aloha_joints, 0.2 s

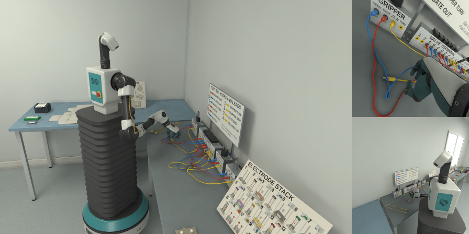R joints -25 23 123 -11 -77 66, 301 -375 42, 4 4 -100, 63 -78 -1, 6, tips 17 32 106, 18 62 108, 7 44 74, -10 40 66, -22 39 60. Torso joints 418. Base. Camera -957 -1332 846, 74 56 -37, 61 -79 4
[-0.432, 0.400, 2.148, -0.197, -1.346, 1.157, 0.07, 0.017, 0.032, 0.106, 0.018, 0.062, 0.108, 0.007, 0.044, 0.074, -0.010, 0.040, 0.066, -0.022, 0.039, 0.060, 0.418, 0.000, 0.000, 0.000]

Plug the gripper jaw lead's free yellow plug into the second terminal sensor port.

[-0.435, 0.399, 2.142, -0.198, -1.337, 1.159, 0.07, 0.017, 0.032, 0.106, 0.018, 0.062, 0.107, 0.007, 0.044, 0.074, -0.010, 0.040, 0.066, -0.021, 0.039, 0.060, 0.419, 0.000, 0.000, 0.000]
